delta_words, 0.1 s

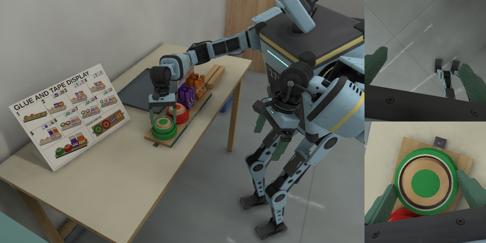R -103 754 913, 2 93 -36, -100 1 -3, 90. L 231 547 558, -19 98 -7, -18 3 98, 110. Base. Camera 833, -2 64 77, 100 3 0

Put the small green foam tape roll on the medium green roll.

R down 4 tipaway 0 close 6 L right 0
